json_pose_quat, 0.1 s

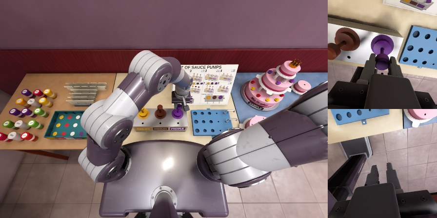R 139 -414 318, 0 0 -100, 0 -100 0, 21. L 384 -90 207, -1 0 -100, 1 -100 0, 31. Base. Head 0 62. Camera 6 -2 884, 47 0 -88, 0 -100 0
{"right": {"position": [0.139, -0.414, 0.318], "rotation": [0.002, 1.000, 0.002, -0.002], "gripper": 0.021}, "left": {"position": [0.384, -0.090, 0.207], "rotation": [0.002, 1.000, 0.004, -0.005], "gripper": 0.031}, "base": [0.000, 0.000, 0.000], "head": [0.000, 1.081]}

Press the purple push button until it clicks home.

{"right": {"position": [0.139, -0.414, 0.317], "rotation": [0.002, 1.000, 0.002, -0.001]}, "left": {"position": [0.383, -0.090, 0.205], "gripper": 0.021}}
